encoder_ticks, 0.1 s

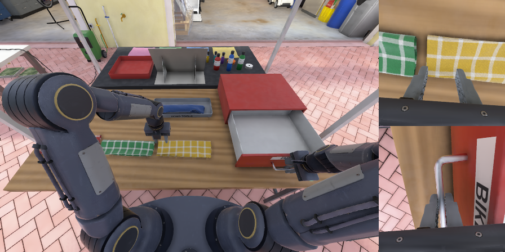R joints 15 9 -39 124 8 26 -151, 288 -451 69, 22 -1 -98, 98 1 22, 10. L joints -24 33 -16 108 -16 45 22, 434 142 87, 0 0 -100, 0 -100 0, 42. Torso joints 465. Base. Head 0 52. Camera 49 -1 693, 62 0 -78, 0 -100 0
2214,2146,1606,3453,2135,2344,327,10,1770,2420,1868,3274,1870,2565,2302,42,465,0,0,2048,2047,2635

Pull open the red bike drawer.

2220,2138,1597,3460,2127,2353,330,0,1770,2419,1868,3274,1870,2565,2302,42,465,0,0,2048,2047,2634
